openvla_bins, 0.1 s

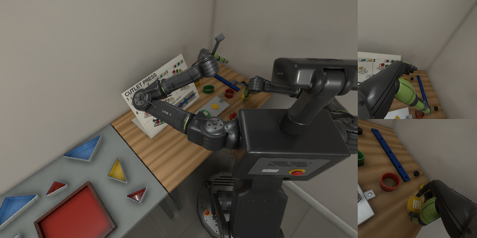R 403 -137 1082, 5 57 82, 35 -78 52, 28, tips 15 17 124, 15 74 125, 6 45 63, -10 43 56, -22 42 51. L 174 -296 849, 66 -17 73, 68 54 -49, 96, tips 15 12 123, 21 -106 124, 4 -106 125, -13 -107 122, -28 -104 102. Base. Camera 886, -6 -58 -81

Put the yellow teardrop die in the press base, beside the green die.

124 122 118 128 120 117 33 128 128 128 128 128 128 128 128 128 128 128 128 128 128 128 128 128 128 128 128 128 255 128 128 128 128 128 128 128 128 128 128 128 128 128 128 128 128 128 128
